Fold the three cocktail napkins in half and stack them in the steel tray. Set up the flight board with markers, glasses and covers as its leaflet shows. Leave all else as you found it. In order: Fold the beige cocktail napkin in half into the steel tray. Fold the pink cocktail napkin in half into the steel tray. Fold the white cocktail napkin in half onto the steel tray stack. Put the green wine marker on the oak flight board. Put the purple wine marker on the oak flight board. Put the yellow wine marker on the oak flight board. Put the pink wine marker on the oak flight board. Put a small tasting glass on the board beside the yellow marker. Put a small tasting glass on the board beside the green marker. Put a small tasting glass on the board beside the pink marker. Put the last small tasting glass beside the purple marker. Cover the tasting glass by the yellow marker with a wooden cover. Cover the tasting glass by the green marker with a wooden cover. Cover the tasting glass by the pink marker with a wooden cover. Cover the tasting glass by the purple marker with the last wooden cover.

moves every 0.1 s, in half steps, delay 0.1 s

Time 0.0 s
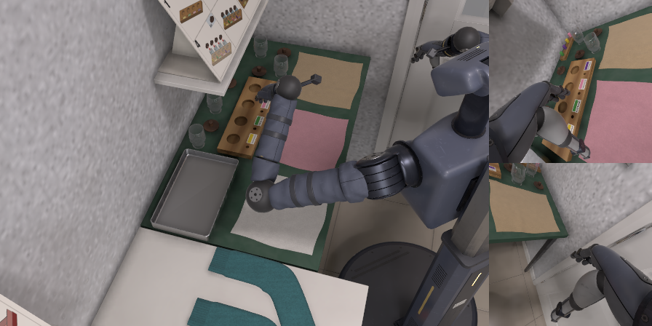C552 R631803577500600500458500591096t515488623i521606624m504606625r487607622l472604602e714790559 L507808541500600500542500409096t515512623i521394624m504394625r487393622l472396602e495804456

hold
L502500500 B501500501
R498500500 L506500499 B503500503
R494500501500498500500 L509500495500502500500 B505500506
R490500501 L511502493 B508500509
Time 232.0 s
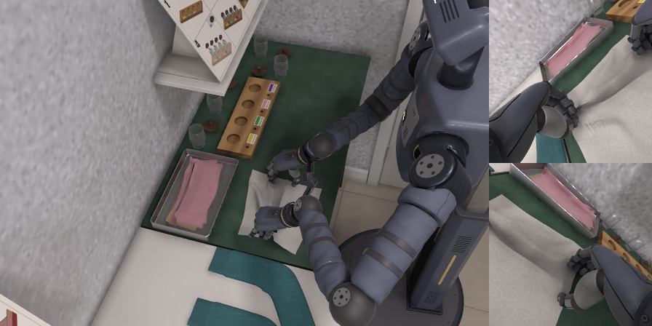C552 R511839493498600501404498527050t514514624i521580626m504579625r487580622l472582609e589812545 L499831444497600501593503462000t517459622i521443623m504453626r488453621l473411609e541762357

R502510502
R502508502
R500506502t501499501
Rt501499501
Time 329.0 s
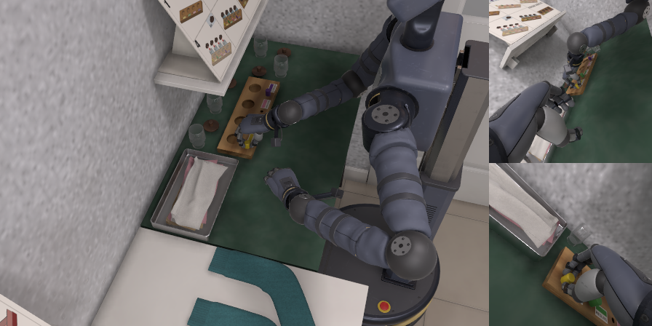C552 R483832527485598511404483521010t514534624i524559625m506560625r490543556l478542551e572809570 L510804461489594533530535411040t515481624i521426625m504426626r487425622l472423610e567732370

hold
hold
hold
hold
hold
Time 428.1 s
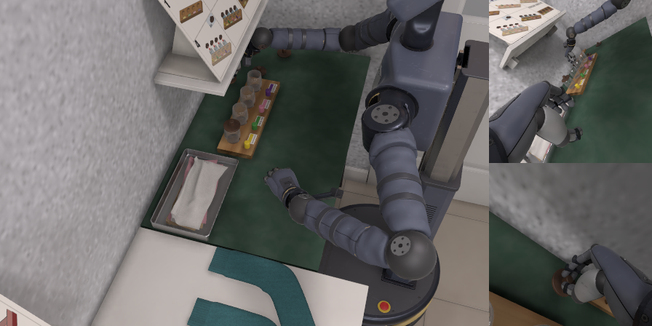C552 R465829608489599504405488530007t515534624i524554625m506558625r490542556l478541551e573793608 L510804461489594533530535411040t515481624i521426625m504426626r487425622l472423610e567732370

R503454494503496508500
R503454488503496510500
R506456485503496510500
R507464477
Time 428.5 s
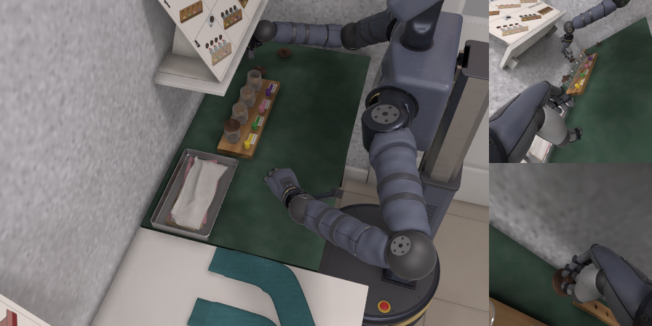C552 R465819606483598505405482527007t515534624i524554625m506558625r490542556l478541551e575792610 L510804461489594533530535411040t515481624i521426625m504426626r487425622l472423610e567732370

R508472469502498504500
R507480458500496502500
R509490455
R509492455500498498500
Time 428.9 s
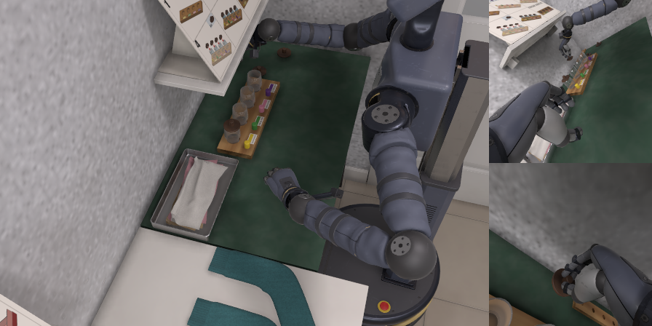C552 R467812600479598506406478525007t515534624i524554625m506558625r490542556l478541551e575793609 L510804461489594533530535411040t515481624i521426625m504426626r487425622l472423610e567732370

R509494453500496498500
R509494453
R509494455498498498500
R509494453498498498500
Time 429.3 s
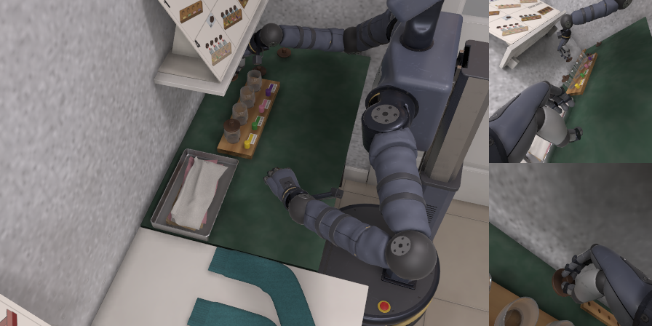C552 R469811590480598505405479523007t515534624i524554625m506558625r490542556l478541551e574794606 L510804461489594533530535411040t515481624i521426625m504426626r487425622l472423610e567732370

R509494453500498498500
R511494453500496498500
R509494455
R509496455498498498500e489502489
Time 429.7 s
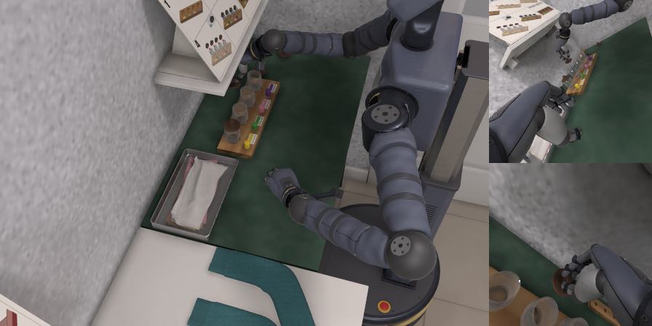C552 R471810580481598505404480521007t515534624i524554625m506558625r490542556l478541551e573796603 L510804461489594533530535411040t515481624i521426625m504426626r487425622l472423610e567732370

R509496455498498496500
R509496455498496496500
R511500455498496496500
R511504455499496494500
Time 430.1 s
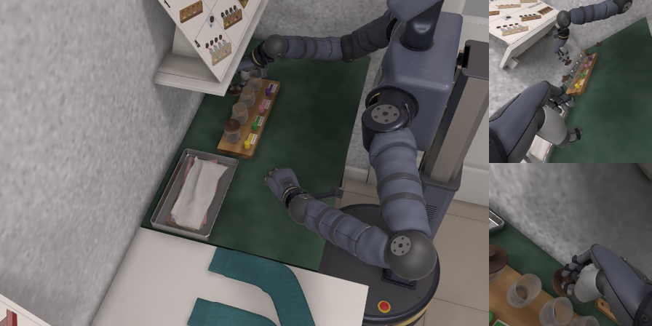C552 R473809570483599503403483519007t515534624i524554625m506558625r490542556l478541551e570797600 L510804461489594533530535411040t515481624i521426625m504426626r487425622l472423610e567732370

R511508455499496492500
R508508461499498492500
R508508469499498492500
R507506477499498494500
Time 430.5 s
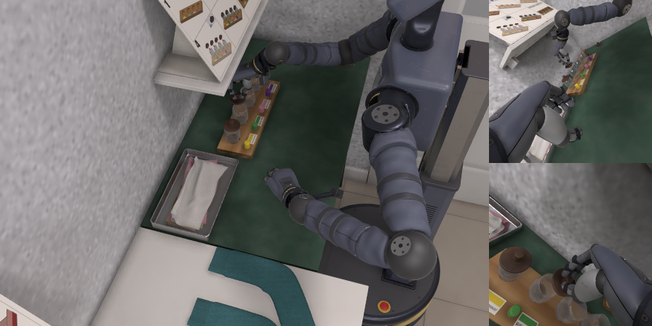C552 R475810561488599502402488517007t515534624i524554625m506558625r490542556l478541551e567798595 L510804461489594533530535411040t515481624i521426625m504426626r487425622l472423610e567732370

R504504484498498496500
R503502492t503515495m499492496r500501500l500501499
hold
hold
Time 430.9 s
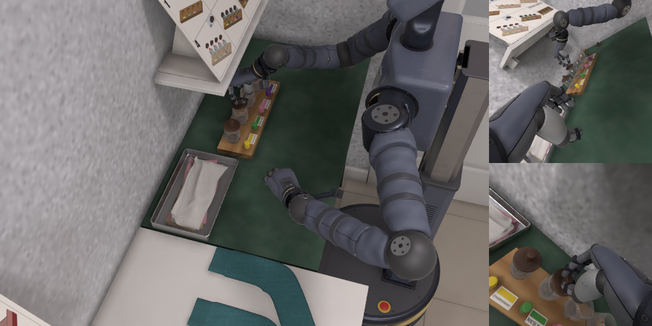C552 R476811557491600501402491516007t515534624i524554625m506558625r490542556l478541551e566799593 L510804461489594533530535411040t515481624i521426625m504426626r487425622l472423610e567732370

hold
hold
hold
R500502500
hold
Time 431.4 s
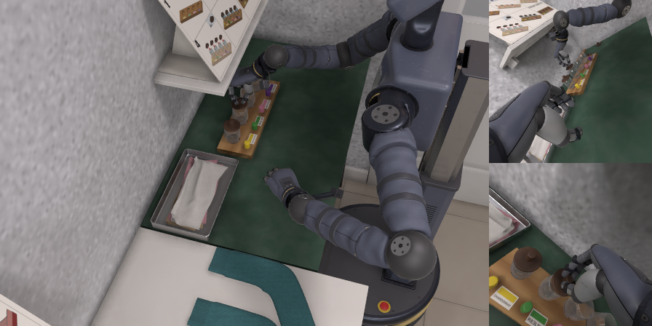C552 R476811557491600501402491516006t516535624i524554625m505557625r490543556l478542551e566799593 L510804461489594533530535411040t515481624i521426625m504426626r487425622l472423610e567732370

R500502500498500498500
R500502500t501515495
R498504502498500498500
R498504500498500498500
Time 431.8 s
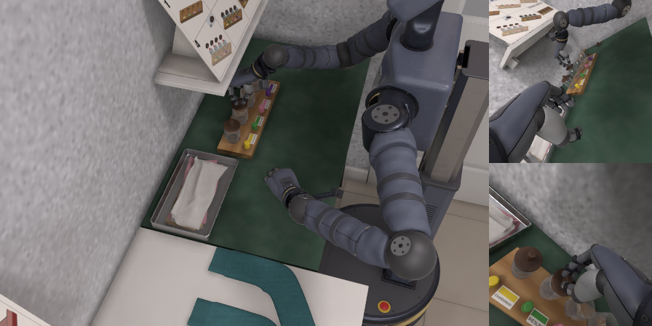C552 R476812557492600501402492516006t516535624i524554625m505557625r490543556l478542551e566799593 L510804461489594533530535411040t515481624i521426625m504426626r487425622l472423610e567732370

R500504500498500498500
R500504500498500498500
R500506500
R500506500
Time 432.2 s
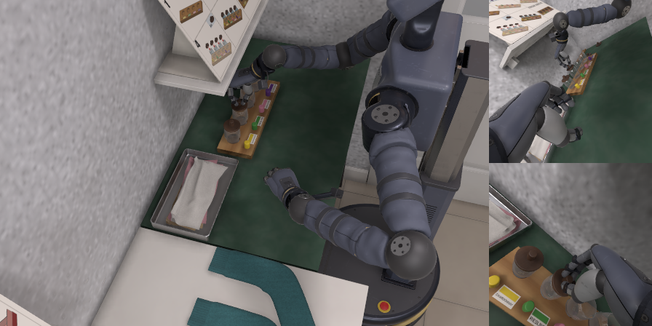C552 R476813557494600499401494516006t516535624i524554625m505557625r490543556l478542551e566799593 L510804461489594533530535411040t515481624i521426625m504426626r487425622l472423610e567732370

R502508500
R502508500
R500508500
R500506500
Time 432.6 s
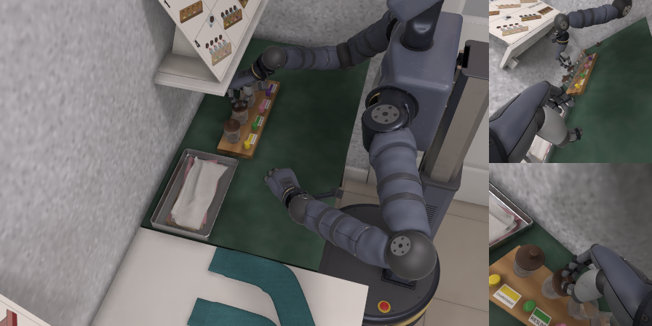C552 R476814557494600499401495516006t516535624i524554625m505557625r490543556l478542551e566799593 L510804461489594533530535411040t515481624i521426625m504426626r487425622l472423610e567732370

R500504500t500515495
R500504500
hold
hold
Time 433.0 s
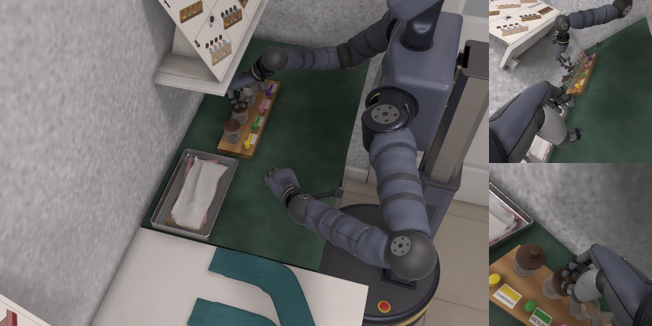C552 R476815557494600499401494516006t515535624i524554625m505557625r490543556l478542551e567799593 L510804461489594533530535411040t515481624i521426625m504426626r487425622l472423610e567732370

hold
R500504502
hold
hold
hold
R500506500
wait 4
R500500500t500508498i499497499m500496499
R500496500t500501500i500500501m500499500
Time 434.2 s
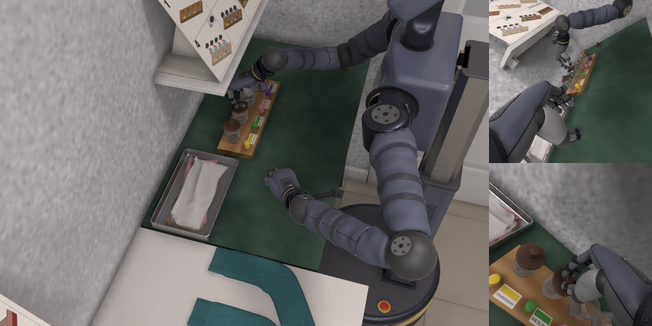C552 R476815557494600499401494516006t515535624i524554625m505557625r490543556l478542551e567799592 L510804461489594533530535411040t515481624i521426625m504426626r487425622l472423610e567732370

Rt500498500i500502500m500501500
Rt500497500i500503500m500503500
Rt500497499i500505499m500504499
Rt500494500i501511500m500507500r500499502l500499501
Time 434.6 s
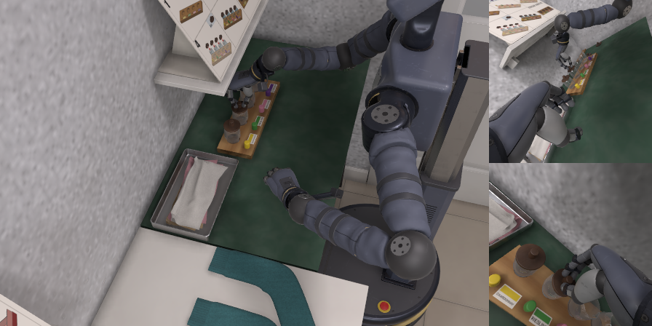C552 R476815557494600499401495516011t515532624i524557625m505560625r490543556l478542551e567799592 L510804461489594533530535411040t515481624i521426625m504426626r487425622l472423610e567732370

Rt500496500i500509500r500500504l501498505
Rr500499505l500499504
R500498500t500497500i499504500m501504500r500497505l501498504
R500490500i499503500r500497504l501499504
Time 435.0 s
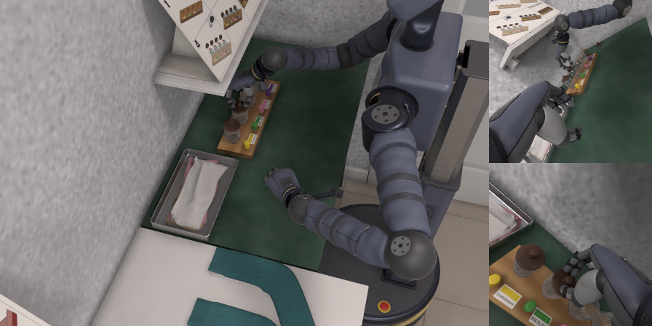C552 R476815557494600499401495516023t515527624i524566625m505566625r490542560l478540555e567799592 L510804461489594533530535411040t515481624i521426625m504426626r487425622l472423610e567732370

R502480502r500498503l501499504
R502470504r500500502
R503466510500502500500r500500502
R507478531502504502500l500500501
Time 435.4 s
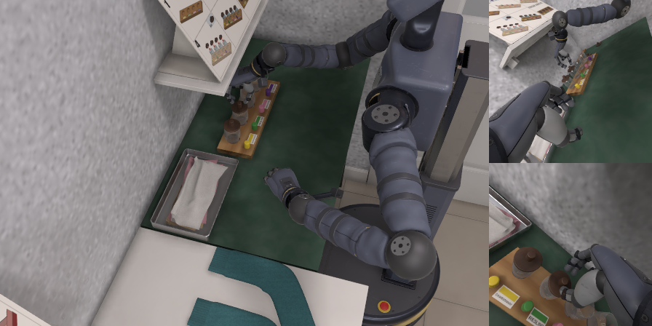C552 R476810557494600499401494516028t515525624i524569625m506569625r490540564l479539559e565798593 L510804461489594533530535411040t515481624i521426625m504426626r487425622l472423610e567732370

R514494552502508502500r500500502
R517502562500510502500
R517502564500510500500
R515504564502510500500
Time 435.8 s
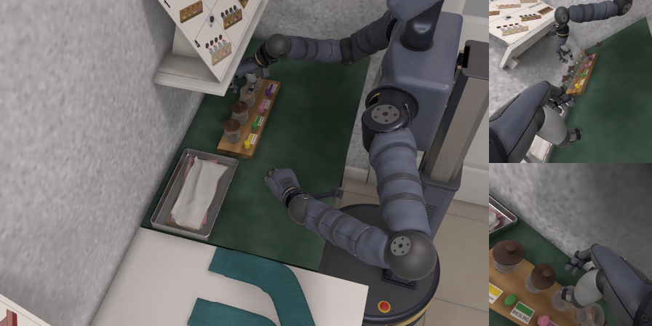C552 R479809568493600500403493522029t515525624i524569625m506569625r490540566l479539559e569798597 L510804461489594533530535411040t515481624i521426625m504426626r487425622l472423610e567732370

R515504562502510502500
R515504562502508502500
R517504562502508502500
R517504562502510500500
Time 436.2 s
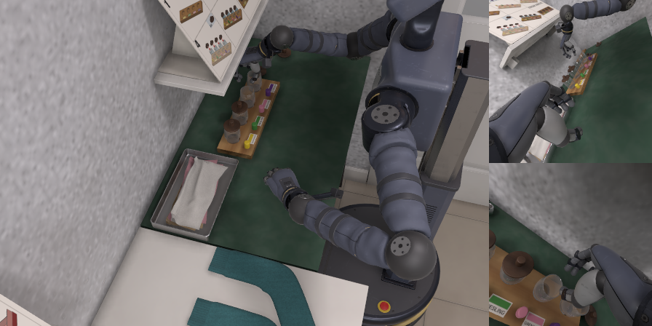C552 R482809582492600502404492528029t515525624i524569625m506569625r490540566l479539559e576797604 L510804461489594533530535411040t515481624i521426625m504426626r487425622l472423610e567732370

R515504562502510502500
R515504564502510502500e533488530
R517504562500510502500
R515504562500510502500
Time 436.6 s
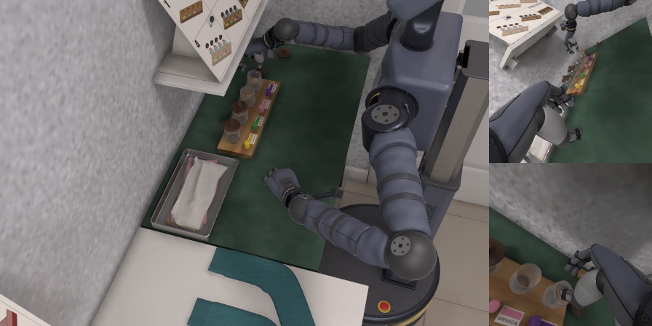C552 R486810595491599503407490535029t515525624i524569625m506569625r490540566l479539559e583796609 L510804461489594533530535411040t515481624i521426625m504426626r487425622l472423610e567732370

R515504562502510500500
R515504562502510500500
R517510562502508502500
R516520558502508502500
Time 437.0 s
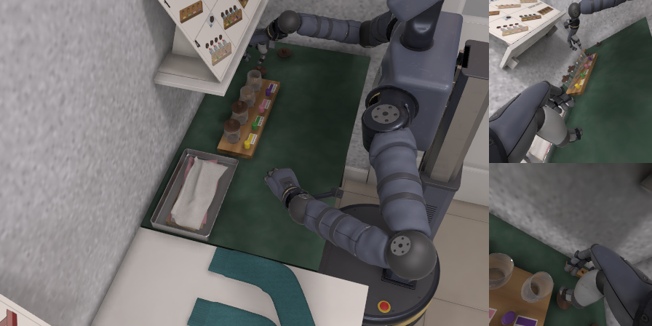C552 R489811608490599505410489542029t515525624i524569625m506569625r490540566l479539559e589794614 L510804461489594533530535411040t515481624i521426625m504426626r487425622l472423610e567732370

R514530554500508500500
R511542544500508500500
R508550533500506498500
R507550523
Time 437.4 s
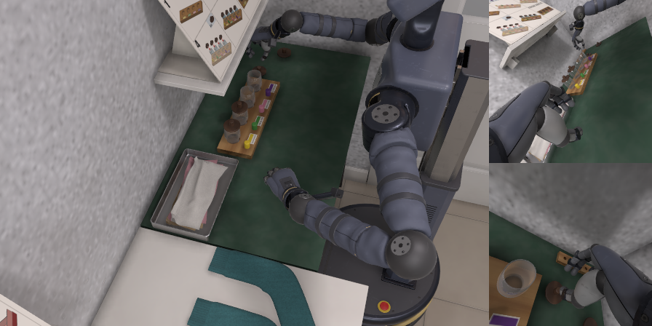C552 R492819619490599505412489547029t515525624i524569625m506569625r490540566l479539559e595793616 L510804461489594533530535411040t515481624i521426625m504426626r487425622l472423610e567732370

R506542517500502500500
R505532511500502500500
R503522506
R500512504
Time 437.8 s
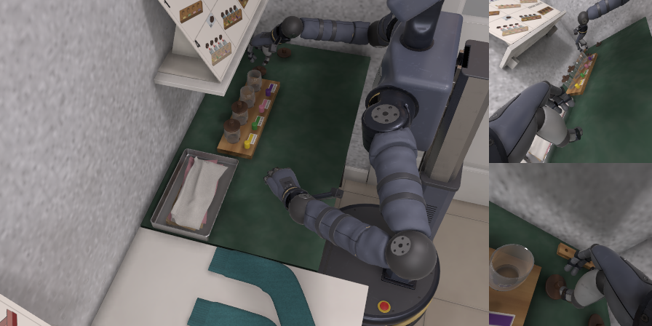C552 R493827622491599505413490548029t515525624i524569625m506569625r490540566l479539559e598795615 L510804461489594533530535411040t515481624i521426625m504426626r487425622l472423610e567732370

hold
hold
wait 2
Re496518479
Re493536457
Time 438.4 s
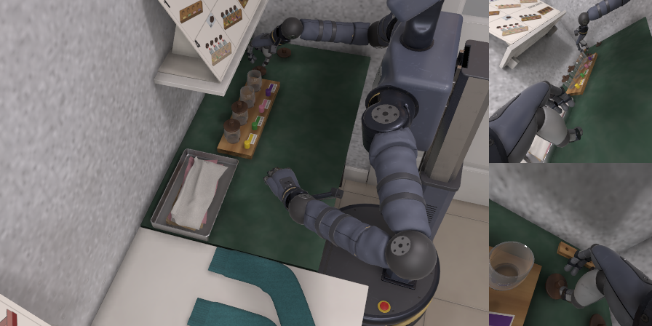C552 R493828623491599505413489548029t515525624i524569625m506569625r490540566l479539559e598795614 L510804461489594533530535411040t515481624i521426625m504426626r487425622l472423610e567732370

R500500498e488544442
Re485542438
Re481538435
Re479534433
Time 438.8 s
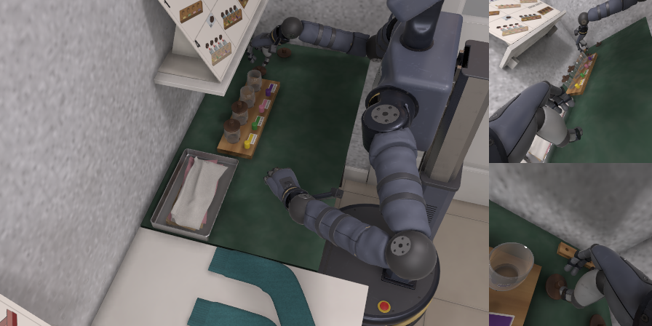C552 R493828623491599505413489548029t515525624i524569625m506569625r490540566l479539559e596803604 L510804461489594533530535411040t515481624i521426625m504426626r487425622l472423610e567732370

R502502500500502500500e482524448
Re491512473
R500500500
hold
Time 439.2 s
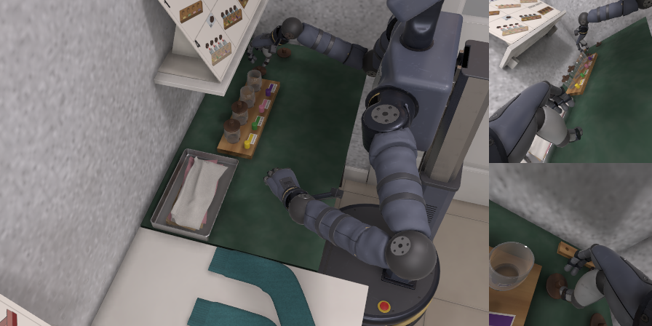C552 R493828623491599505413490549029t515525624i524569625m506569625r490540566l479539559e593808593 L510804461489594533530535411040t515481624i521426625m504426626r487425622l472423610e567732370

hold
hold
R500502500
R500506500
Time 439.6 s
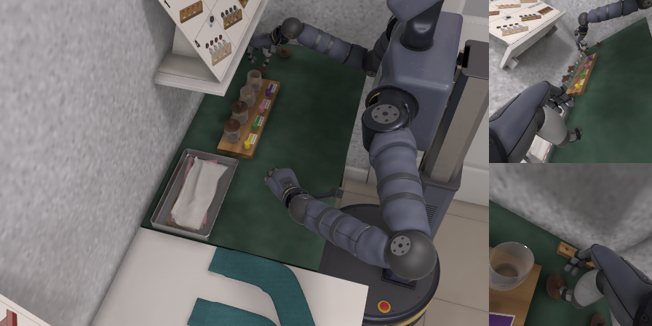C552 R493828623491599505413490549029t515525624i524569625m506569625r490540566l479539559e593808593 L510804461489594533530535411040t515481624i521426625m504426626r487425622l472423610e567732370

R502512500
R502516500
R500518500
R500520500
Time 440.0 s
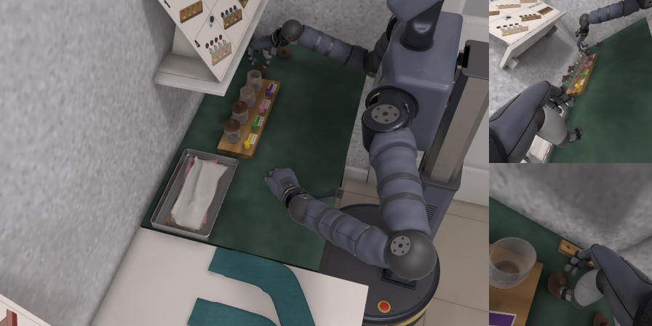C552 R493831623491599505413490549029t515525624i524569625m506569625r490540566l479539559e594809593 L510804461489594533530535411040t515481624i521426625m504426626r487425622l472423610e567732370

R500520500
R500518500
R500512500
R500508500
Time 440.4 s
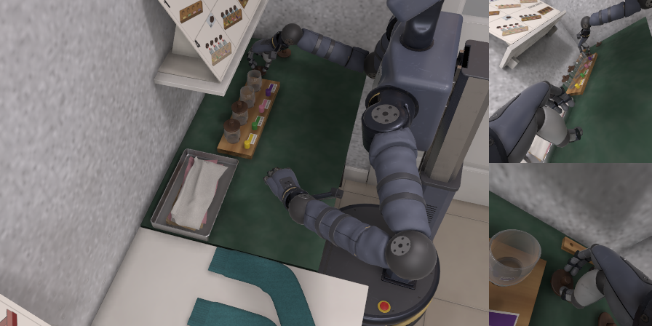C552 R493835623491599505413490549029t515525624i524569625m506569625r490540566l479539559e594809592 L510804461489594533530535411040t515481624i521426625m504426626r487425622l472423610e567732370

R500506500
hold
R500500500
hold
Rt500503500i500496500m500497500
Rt500504500m500496500
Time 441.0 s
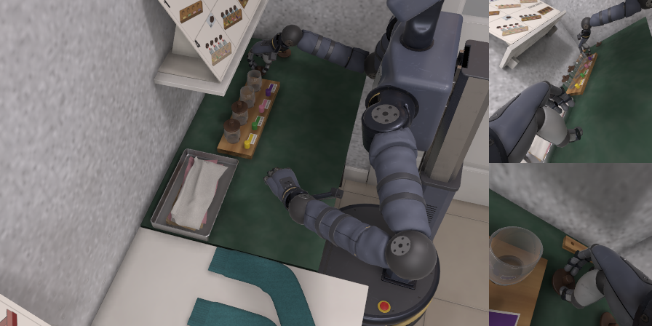C552 R493836623491599505413490549029t515525624i524569625m506569625r490540566l479539559e595809591 L510804461489594533530535411040t515481624i521426625m504426626r487425622l472423610e567732370

Ri500495500m500496500
Rt500503500i500495500m500496500
Rt500503500i500495500m500496500
Ri500495500m500496500
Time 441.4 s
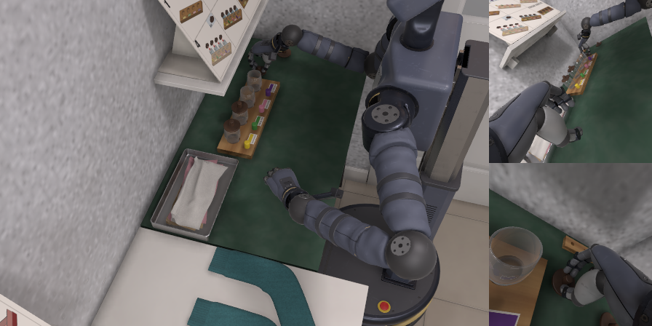C552 R493836623491599505413490549020t515529624i524564625m506564625r490540566l479539559e595809591 L510804461489594533530535411040t515481624i521426625m504426626r487425622l472423610e567732370

Rt500503500i500495500m500496500
Rt500503500i500495500m500496500
Rt500503500i500495500m500496500
Rt500504500i500495500m500495500
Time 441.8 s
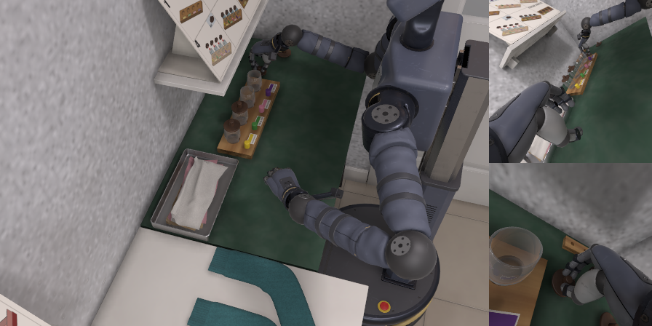C552 R493836623491599505413490549012t515532624i524558626m506560625r490540566l479539559e595809591 L510804461489594533530535411040t515481624i521426625m504426626r487425622l472423610e567732370

Rt500502499i500498499m500499499
Rt501508497i499497498m500497498r500501498l500500499
Rt501514495i498495497m499495496r500500497l501500497
Rt501515495i498494497m499494497
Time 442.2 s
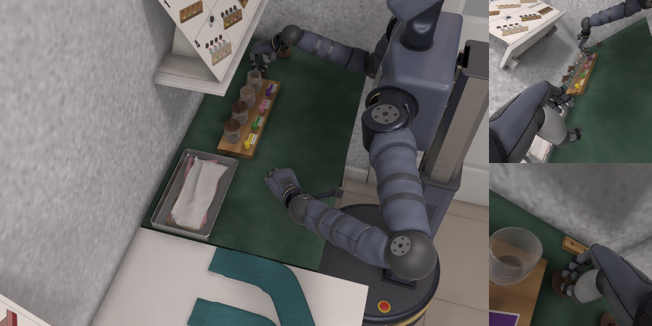C552 R493835623491599505413490549009t515533624i524555625m506558625r490540566l479539559e595809591 L510804461489594533530535411040t515481624i521426625m504426626r487425622l472423610e567732370

Rm499493497r500500497
Rt501513496i499493498r500500497l501500497
hold
Rr500500497
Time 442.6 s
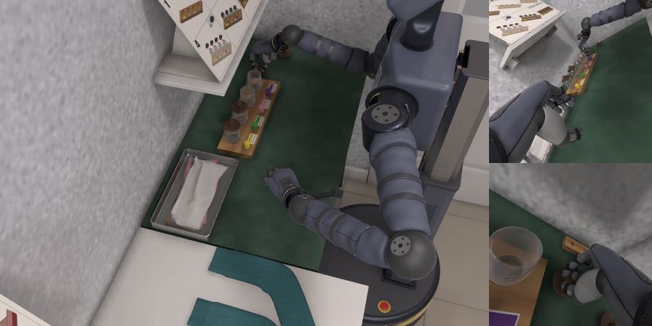C552 R493836623491599505413490549007t515534623i523555625m506558624r490540562l479539556e595809591 L510804461489594533530535411040t515481624i521426625m504426626r487425622l472423610e567732370

Rr500500497l500500498
hold
hold
R500492500r499501498l500501499
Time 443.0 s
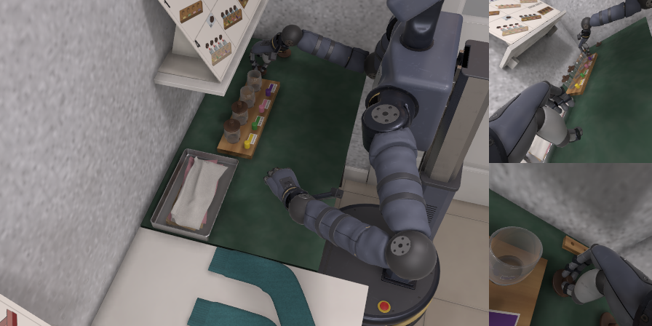C552 R493836623491599505413490549007t515534623i524555625m505558625r491540559l479539553e595809591 L510804461489594533530535411040t515481624i521426625m504426626r487425622l472423610e567732370

R500484500
R500472500
R500464500r500501499l500501499
R500454500500498498500
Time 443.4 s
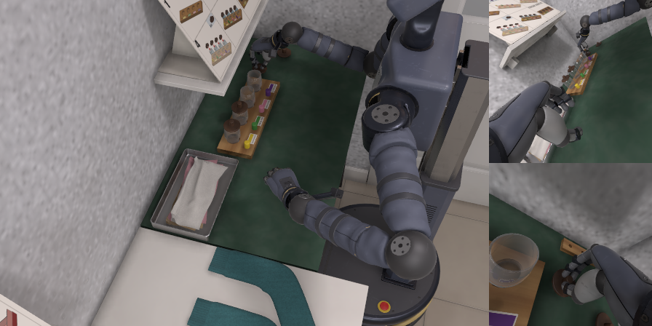C552 R493831623491599505413490549007t515534623i524555625m505558625r490540557l479540552e594809592 L510804461489594533530535411040t515481624i521426625m504426626r487425622l472423610e567732370

R500448498
R498444496500496500500r500501499l500501499
R499444494500494500500
R499446492500494500500
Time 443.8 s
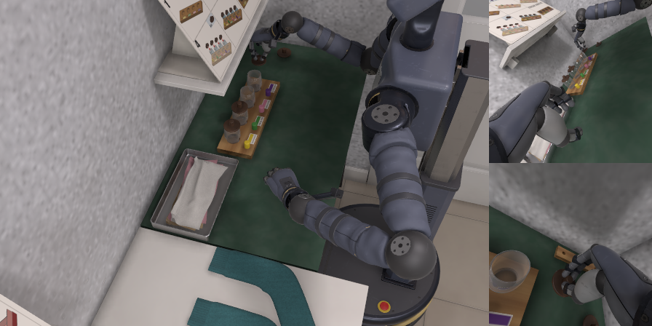C552 R493820622491599505412490547007t515534623i524555625m505558625r490542556l478541551e591807595 L510804461489594533530535411040t515481624i521426625m504426626r487425622l472423610e567732370

R497446490500494500500r499502499
R496452479500492500500
R494462467500492500500
R491478457500492500500
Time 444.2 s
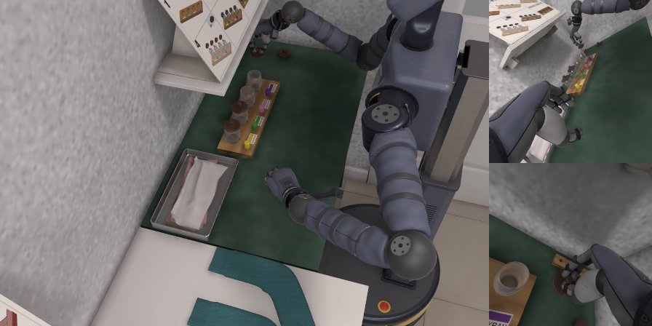C552 R492810619491599505410490542007t515534623i524555625m505558625r490543556l478542551e587805598 L510804461489594533530535411040t515481624i521426625m504426626r487425622l472423610e567732370

R489490451500492498500
R488496446498492498500
R488500446498492500500
R488502446500492500500
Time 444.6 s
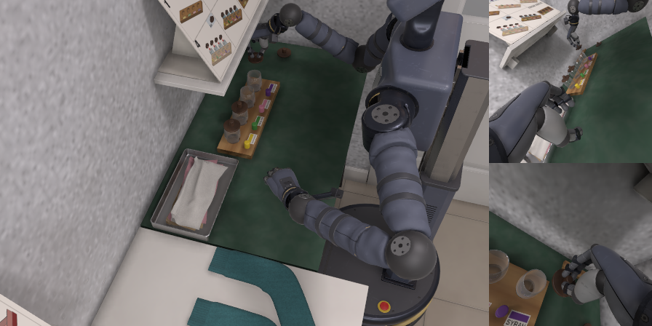C552 R490807608491600504407491537007t515534623i524555625m505558625r489543555l478542551e584805596 L510804461489594533530535411040t515481624i521426625m504426626r487425622l472423610e567732370

R488500446500492500500
R488500446500494500500
R488500444498494498500
R488500446498492498500
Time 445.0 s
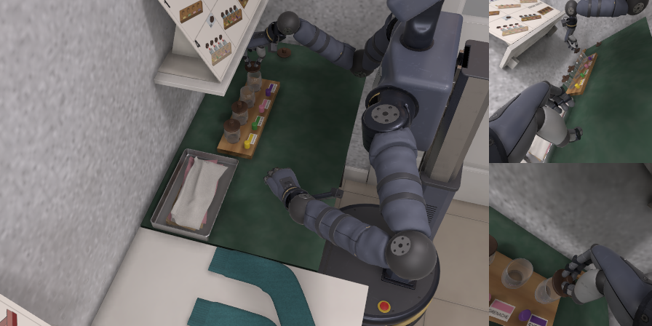C552 R487808596491600504406491532007t515534623i524555625m505558625r489543556l478542551e581806591 L510804461489594533530535411040t515481624i521426625m504426626r487425622l472423610e567732370

R488500446500492500500
R488504446500494500500
R488506448498494500500
R489510456498494498500e490498497
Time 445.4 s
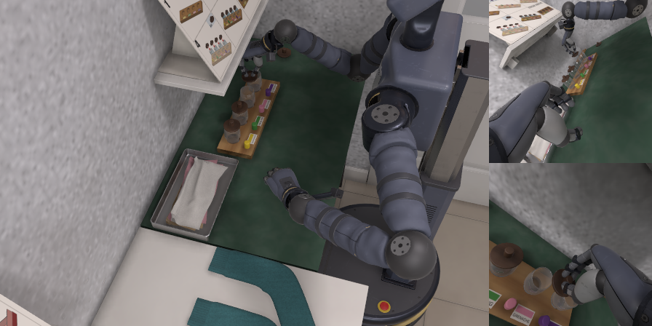C552 R485808585492600503404491527007t515534623i524555625m505558625r489543555l478542551e578807587 L510804461489594533530535411040t515481624i521426625m504426626r487425622l472423610e567732370

R490514465e494494513
R493514477500498498500e497494510
R496510485e496498500
R499504492
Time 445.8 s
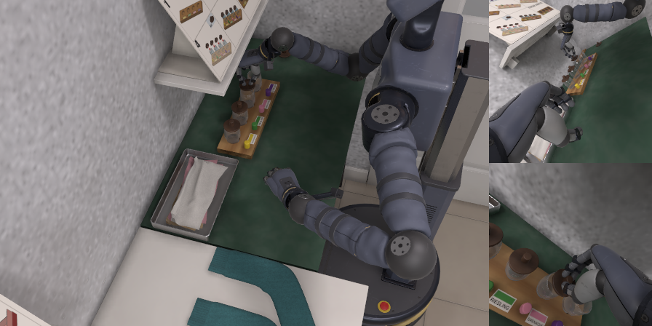C552 R483811578493600502403493525007t515534623i524555625m505558625r489543556l478542551e576806587 L510804461489594533530535411040t515481624i521426625m504426626r487425622l472423610e567732370

R500502496
hold
hold
hold
Rt500513496i498493497
